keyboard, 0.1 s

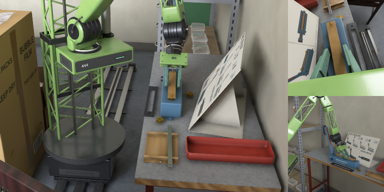R 130 683 1391, -6 77 -64, -100 0 9, 40. Base. Camera 757, 1 46 89, 100 -2 0

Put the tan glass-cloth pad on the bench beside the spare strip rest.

> x20
